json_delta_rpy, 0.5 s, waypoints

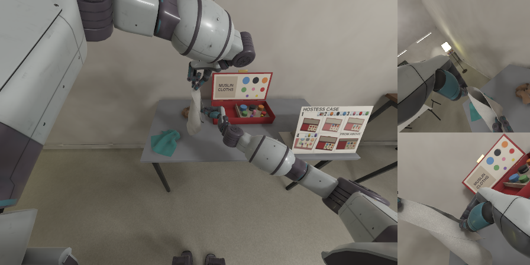R 753 -33 236, 51 84 -16, 85 -52 1, 0, tips 21 49 154, 25 66 155, 9 54 81. L 725 20 409, 9 33 -94, -24 -91 -34, 0, tips 19 -48 153, 25 -62 154, 9 -56 79. Base. Head 0 48. Camera 127 0 732, 67 0 -74, 0 -100 0

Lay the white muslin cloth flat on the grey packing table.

{"right": {"position": {"x": 1.4, "y": -2.6, "z": 1.3}, "rotation": {"roll": -0.9, "pitch": -0.7, "yaw": 3.1}, "thumb": {"thumb_x": 4.1, "thumb_y": 28.4, "thumb_z": -11.8}, "index": {"index_x": 4.8, "index_y": -26.4, "index_z": -11.6}, "middle": {"middle_x": 0.1, "middle_y": 1.6, "middle_z": -2.0}}, "left": {"position": {"x": -0.8, "y": 3.9, "z": -0.6}, "rotation": {"roll": 0.0, "pitch": -0.5, "yaw": -3.3}, "thumb": {"thumb_x": 5.2, "thumb_y": -25.8, "thumb_z": -10.1}, "index": {"index_x": 5.1, "index_y": 25.1, "index_z": -11.6}, "middle": {"middle_x": 0.0, "middle_y": 0.0, "middle_z": -0.1}}, "base": {"forward": 0.2, "left": 0.0, "turn_left": 0.0}, "head": {"pan": 0.1, "tilt": 0.0}}
